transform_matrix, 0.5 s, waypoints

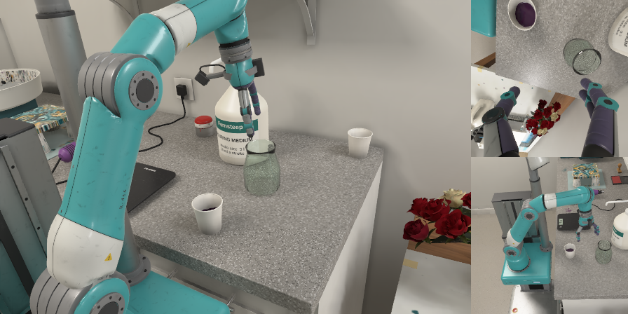R 113 413 233, 14 8 -99, -42 91 1, 88, tips 0 -51 123, 10 51 124, -10 51 124. Camera 446 -179 515, -47 74 -47, 86 50 -7
matrix: -0.896 -0.422 0.135 0.113 -0.415 0.907 0.075 0.413 -0.154 0.011 -0.988 0.233; gripper: 0.088; thumb: 0.000 -0.051 0.123; index: 0.010 0.051 0.124; middle: -0.010 0.051 0.124

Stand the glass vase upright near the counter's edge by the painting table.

matrix: -0.715 -0.674 0.186 0.071 -0.651 0.739 0.177 0.497 -0.257 0.005 -0.967 0.173; gripper: 0.096; thumb: 0.000 -0.056 0.122; index: 0.010 0.055 0.123; middle: -0.010 0.055 0.123
